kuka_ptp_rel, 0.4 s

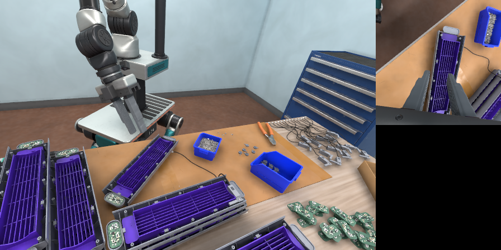R joints -16 39 19 106 26 26 7, 437 371 103, 0 45 -89, 0 89 45, 36. Torso joints 167. Camera 840 688 468, -78 -28 -56, -40 91 10

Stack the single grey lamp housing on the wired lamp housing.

PTP_REL {A1 1.27, A2 5.31, A3 1.16, A4 -3.53, A5 0.25, A6 -1.17, A7 -2.88}
